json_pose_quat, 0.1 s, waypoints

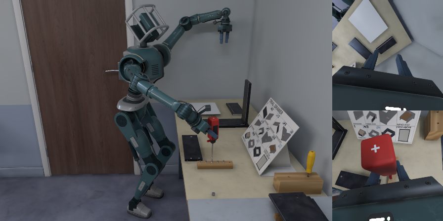R 605 -489 193, 54 49 -68, 67 -74 0, 42. L 475 441 505, -1 0 -100, 49 87 0, 50. Base. Camera 855 -1787 829, -33 87 -36, 94 35 -1
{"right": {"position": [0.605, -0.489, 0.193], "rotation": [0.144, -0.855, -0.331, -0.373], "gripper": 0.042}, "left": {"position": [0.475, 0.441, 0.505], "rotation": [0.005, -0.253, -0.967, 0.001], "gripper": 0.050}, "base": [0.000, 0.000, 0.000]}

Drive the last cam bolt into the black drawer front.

{"right": {"position": [0.605, -0.489, 0.190], "rotation": [0.144, -0.856, -0.332, -0.369], "gripper": 0.032}, "left": {"position": [0.476, 0.441, 0.505], "rotation": [0.002, -0.249, -0.968, 0.000]}}
